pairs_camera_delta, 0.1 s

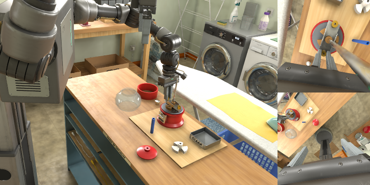R 14 -184 841, -8 87 49, 7 49 -87, 110. L 152 22 1415, 0 91 41, -76 26 -60, 17. Base. Camera 828, 8 -87 -49

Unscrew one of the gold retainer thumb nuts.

R: position x=+1 y=+0 z=+0 | L: position x=-1 y=+1 z=+1 rotation rx=+2.3 ry=-24.4 rz=-13.6 grip=-5 | base forward=+0 left=+0 turn_left=+0.0
